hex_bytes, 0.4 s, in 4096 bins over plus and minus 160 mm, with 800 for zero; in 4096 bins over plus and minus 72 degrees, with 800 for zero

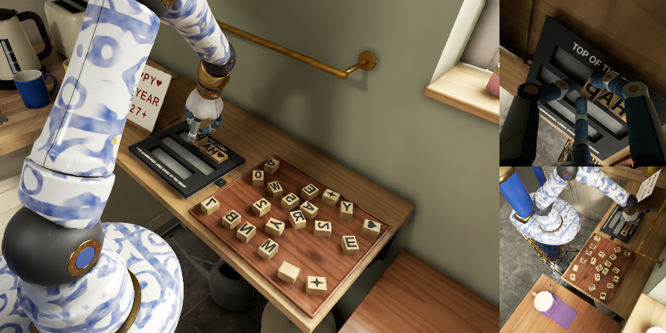R -116 546 774, -25 94 24, 68 35 -65, 25, tips 0 -18 144, 21 9 146, -20 9 146. Base. Camera 605, 3 65 76, 100 -4 0

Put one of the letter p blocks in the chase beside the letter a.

80382A85B800800800EC6800800800800800800800800800800800800
